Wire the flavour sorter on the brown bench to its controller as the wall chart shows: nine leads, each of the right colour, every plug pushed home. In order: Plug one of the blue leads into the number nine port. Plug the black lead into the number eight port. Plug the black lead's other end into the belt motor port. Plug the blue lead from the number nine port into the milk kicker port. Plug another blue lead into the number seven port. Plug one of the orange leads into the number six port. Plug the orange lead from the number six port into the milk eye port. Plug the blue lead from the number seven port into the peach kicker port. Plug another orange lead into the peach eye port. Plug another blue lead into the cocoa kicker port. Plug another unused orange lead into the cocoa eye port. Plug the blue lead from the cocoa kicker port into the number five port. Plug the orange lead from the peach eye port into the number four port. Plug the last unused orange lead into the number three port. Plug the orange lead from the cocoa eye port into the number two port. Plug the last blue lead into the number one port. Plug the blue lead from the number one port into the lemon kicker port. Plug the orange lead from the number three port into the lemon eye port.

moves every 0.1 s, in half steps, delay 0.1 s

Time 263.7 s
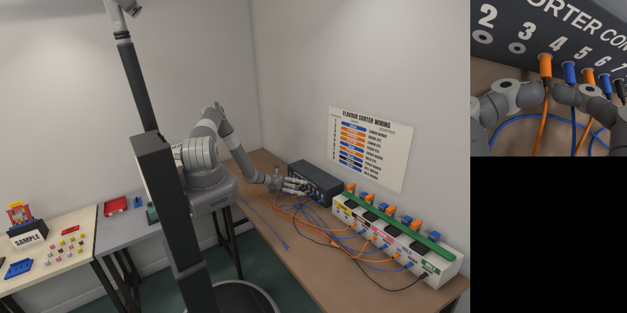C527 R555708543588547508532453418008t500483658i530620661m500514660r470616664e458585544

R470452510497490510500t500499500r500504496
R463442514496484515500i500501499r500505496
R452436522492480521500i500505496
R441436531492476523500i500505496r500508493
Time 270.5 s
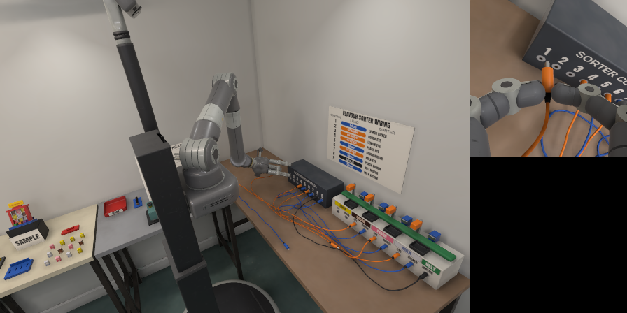C527 R534688559577557529557459428005t500484658i530595676m500513660r470594676e478549531

R547554459489536501500
R542556468491532504500
R536554477492530506500
R529548487493528504500
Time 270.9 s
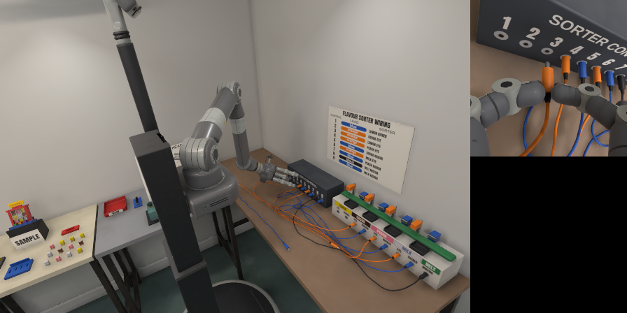C527 R544700550580559504538455419005t500484658i530595676m500513660r470594676e481560535

R520540495495522505500
R511524499497512503500
hold
hold
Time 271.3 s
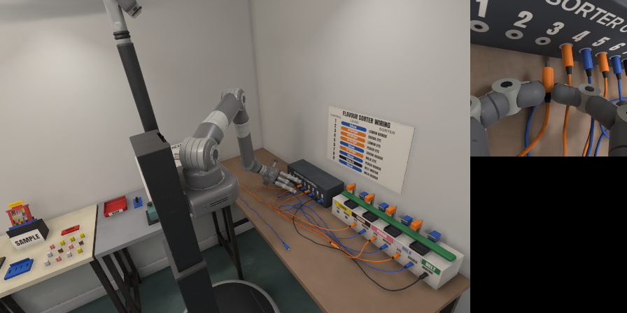C527 R548707549579561491527453416005t500484658i530595676m500513660r470594676e485568536

hold
hold
R509500507501500498500
R517500513501500496500
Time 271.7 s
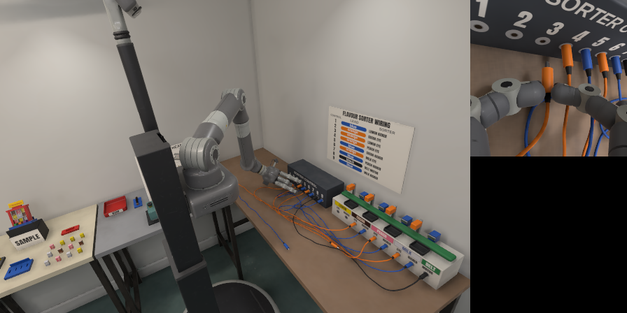C527 R548707549579561492528453416005t500484658i530595676m500513660r470594676e485568536

R519502514501498496500
R517502513501498496500
R514500510
R509498507
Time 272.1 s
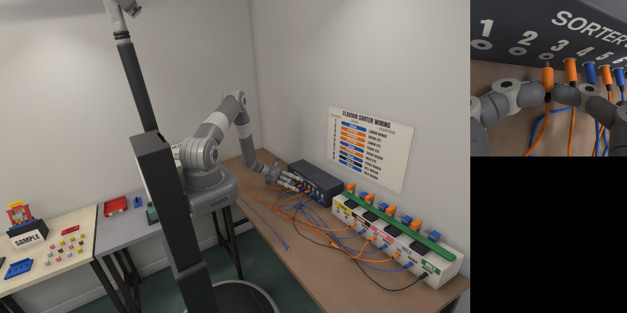C527 R552708552581559492527452416005t500484658i530595676m500513660r470594676e486571536

R507500504
R508500502502498499500
R504500499505492489500
R503500497506486479500
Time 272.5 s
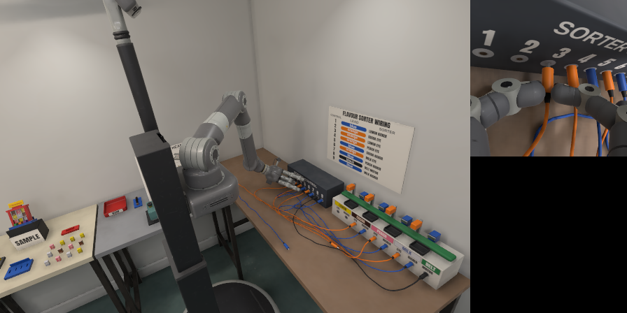C527 R553707553581558494527453416005t500484658i530595676m500513660r470594676e486571536

R501502496507484475500e465542519
R501502498509482476500
R503502497509482476500
R503502497509484476500
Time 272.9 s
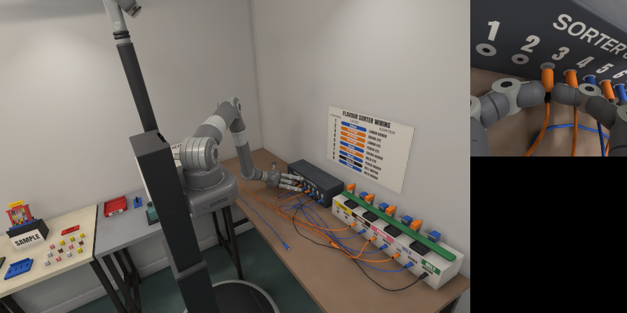C527 R554708553590542508530453417005t500484658i530595676m500513660r470594676e479579540

R504500501504490485500
R506500502502496494500
R508498502
hold
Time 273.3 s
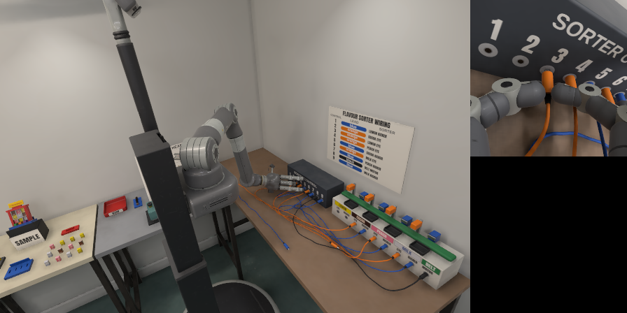C527 R554707553593533515531453417005t500484658i530595676m500513660r470594676e473587542

R506500502
hold
R504500499
hold
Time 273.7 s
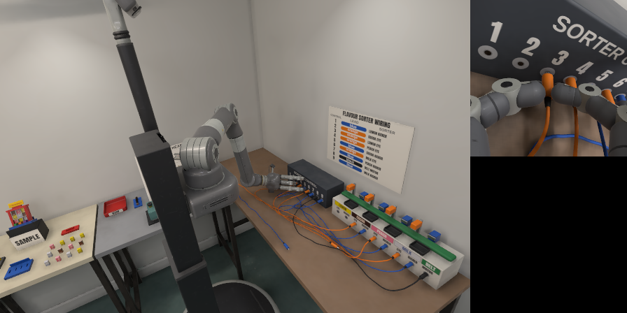C527 R555707553593533515530453417005t500484658i530595676m500513660r470594676e474587542

hold
R501500498t500505497i500499500m500492496
R499500498t500502499m500497499
R497500497t500499500i500501500m500501500
R495500496499502502500t500498500i500501500m500502500
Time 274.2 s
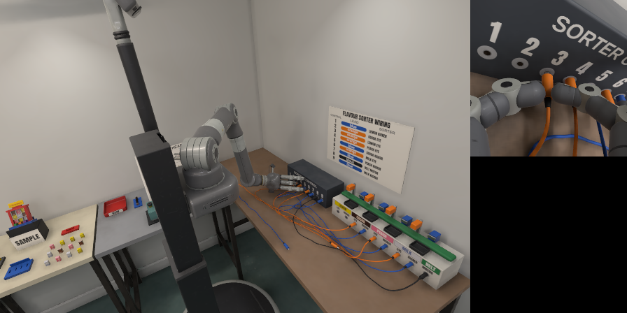C527 R555707553593533515530453417005t500484658i530594677m500513660r470594676e474587542

R491504493496504507500t500496500m500504500
R488506490494506515500t500497500i500508496r500509496
R487508488493506519500i500516491r500517491
R489508489493506517500i500517490r500517490
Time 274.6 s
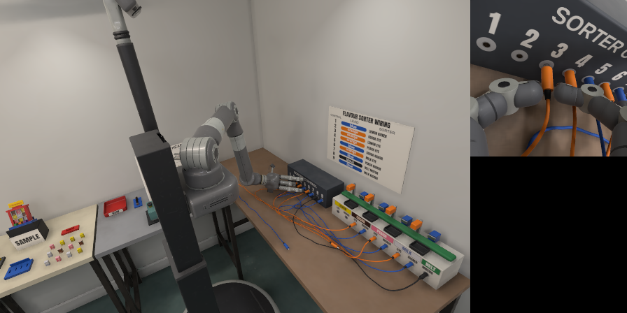C527 R553708552591539512531452418011t500481658i530597676m500516660r470596676e475584541

R494504492497504512500i500515490r500516489
Ri500512491r500514489
R500500500i500510492r500511492
Rt500504500i500508493m500496500r500507494
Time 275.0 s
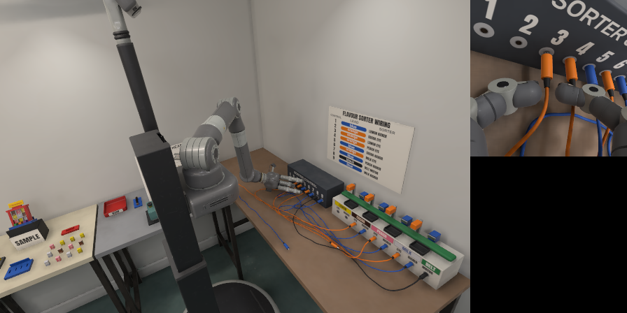C527 R551709550588546508532453418012t500481658i530617664m500517660r470617663e478579540

Rt500505500m500495500
Rt500505500m500495500
Rt500504500m500495500r500503497
Rt500504500m500495500
